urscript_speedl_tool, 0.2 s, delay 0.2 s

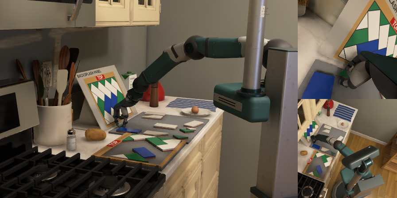R -120 517 1895, 0 100 0, -73 0 68, 16, tips 15 25 124, 16 69 125, 6 44 74. Base. Camera 540, 1 20 98, 100 -3 0

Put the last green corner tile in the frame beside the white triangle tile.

speedl(in_tool([0.000, 0.000, 0.000, 0.00, 0.00, 0.00]), a=5)
rq_move(229)
set_thumb([0.000, 0.035, -0.001])
set_index([-0.002, -0.016, 0.000])
set_middle([0.000, 0.000, 0.000])
set_base([0.000, 0.000, 0.00])
